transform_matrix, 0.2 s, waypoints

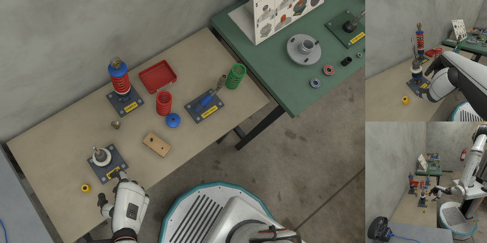R 523 95 146, 61 -2 -79, 13 -98 13, 30, tips 21 31 176, 22 103 178, 9 62 105, -14 57 94, -30 55 84. Camera 343 91 1092, 11 -31 -94, -82 -56 9
matrix: 0.783 0.131 0.609 0.523 0.183 -0.983 -0.024 0.095 0.595 0.130 -0.793 0.146; gripper: 0.030; thumb: 0.021 0.031 0.176; index: 0.022 0.103 0.178; middle: 0.009 0.062 0.105; ring: -0.014 0.057 0.094; little: -0.030 0.055 0.084

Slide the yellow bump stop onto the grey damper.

matrix: 0.708 0.202 0.677 0.530 0.270 -0.963 0.005 0.128 0.652 0.179 -0.736 0.110; gripper: 0.024; thumb: 0.021 0.036 0.175; index: 0.022 0.097 0.177; middle: 0.009 0.062 0.104; ring: -0.014 0.057 0.093; little: -0.029 0.055 0.083
